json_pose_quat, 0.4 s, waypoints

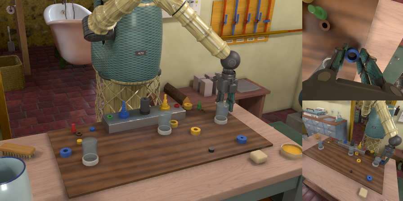R 659 276 48, 1 1 -100, -1 100 1, 36. Camera 1878 -522 731, -85 30 -42, 32 95 3
{"arm": {"position": [0.659, 0.276, 0.048], "rotation": [0.005, -0.005, 1.000, 0.004], "gripper": 0.036}}

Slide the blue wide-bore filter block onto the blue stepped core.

{"arm": {"position": [0.658, 0.260, 0.199], "rotation": [0.003, -0.013, 1.000, 0.003], "gripper": 0.029}}
